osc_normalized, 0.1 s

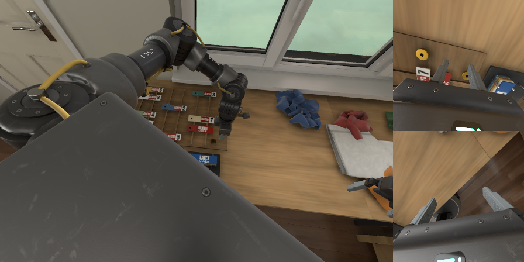R 517 -357 895, 0 0 -100, 0 -100 0, 110. L 472 190 783, 0 0 -100, -84 -55 0, 46. Head 40 60. Camera 101 43 1460, 38 32 -87, 64 -77 0

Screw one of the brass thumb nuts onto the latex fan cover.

[0.000, 0.000, 0.000, 0.000, 0.000, 0.000, -1.00, -0.010, 0.003, 0.000, 0.000, 0.000, 0.000, 0.17, 0.000, 0.000]
